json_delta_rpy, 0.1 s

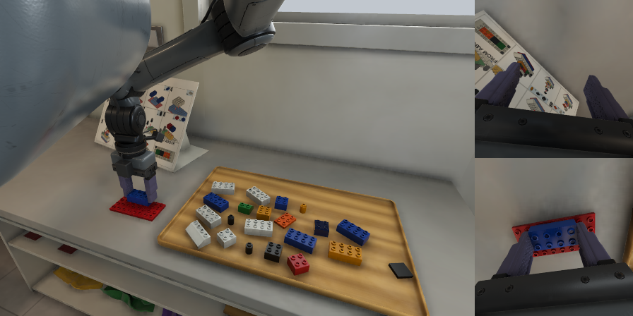R 425 -12 37, 0 0 -100, -41 -91 0, 62. L 631 113 209, 0 0 -100, 0 100 0, 94. Base. Camera -158 -197 451, 87 -10 -47, -11 -99 2

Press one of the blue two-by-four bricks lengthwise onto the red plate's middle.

{"right": {"position": {"x": -0.4, "y": 0.2, "z": -0.5}, "grip": 0.53}}
